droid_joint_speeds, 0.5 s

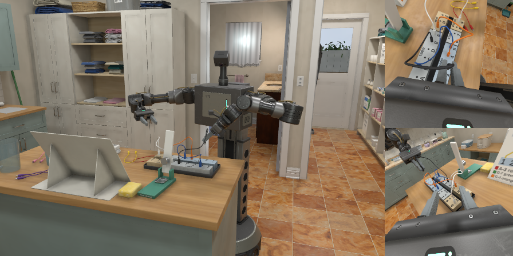R joints 75 62 -68 114 -31 17 81, 550 -180 215, 31 89 -32, 94 -33 -1, 50. L joints 91 54 -77 125 -58 5 97, 497 164 163, 25 -64 -72, -93 -38 1, 10. Torso joints 725. Base. Camera 1796 1044 631, -78 -58 -25, -60 80 0

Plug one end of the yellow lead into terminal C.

[0.15, 0.16, -0.14, 0.04, -0.69, -0.50, 0.26, 0.55, -0.26, 0.02, -0.15, -0.03, 0.18, -0.24, -0.26, 1.00, -0.001, 0.000, 0.000, 0.000]
